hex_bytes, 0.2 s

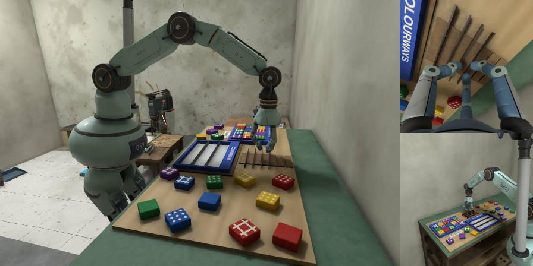R 229 303 781, -2 100 0, 96 2 -28, 20, tips 0 -18 147, 15 9 147, -15 9 147. Base. Camera 366, -1 29 96, 100 5 0

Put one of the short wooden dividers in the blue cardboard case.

7F98958577F48087F1D9F800800800800800800800800800800800800
